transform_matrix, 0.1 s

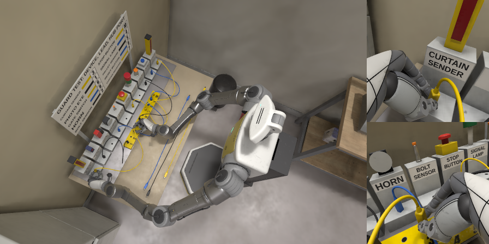R 687 88 74, 56 52 -64, 75 -64 14, 1, tips 16 37 134, 17 62 135, 7 48 68, -11 46 61. L 779 444 63, 47 -53 -71, -76 -65 -2, 2, tips 16 -37 134, 17 -61 135, 7 -49 68, -11 -47 60. Base. Camera 341 439 1580, 4 -34 -94, -91 -40 10
right matrix: 0.334 0.755 0.565 0.687 0.560 -0.641 0.525 0.088 0.758 0.141 -0.637 0.074; gripper: 0.001; thumb: 0.016 0.037 0.134; index: 0.017 0.062 0.135; middle: 0.007 0.048 0.068; ring: -0.011 0.046 0.061
left matrix: 0.449 -0.763 0.465 0.779 -0.548 -0.646 -0.531 0.444 0.706 -0.017 -0.708 0.063; gripper: 0.002; thumb: 0.016 -0.037 0.134; index: 0.017 -0.061 0.135; middle: 0.007 -0.049 0.068; ring: -0.011 -0.047 0.060
base: 0.000 0.000 0.000

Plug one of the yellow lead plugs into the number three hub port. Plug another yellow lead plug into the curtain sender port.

right matrix: 0.335 0.755 0.564 0.687 0.560 -0.641 0.525 0.088 0.758 0.140 -0.637 0.068; gripper: 0.000; thumb: 0.020 0.070 0.120; index: 0.024 0.030 0.119; ring: -0.011 0.045 0.061
left matrix: 0.448 -0.763 0.466 0.779 -0.548 -0.646 -0.531 0.444 0.706 -0.018 -0.708 0.064; gripper: 0.000; thumb: 0.020 -0.070 0.119; index: 0.024 -0.029 0.118; middle: 0.007 -0.048 0.068; ring: -0.011 -0.046 0.061
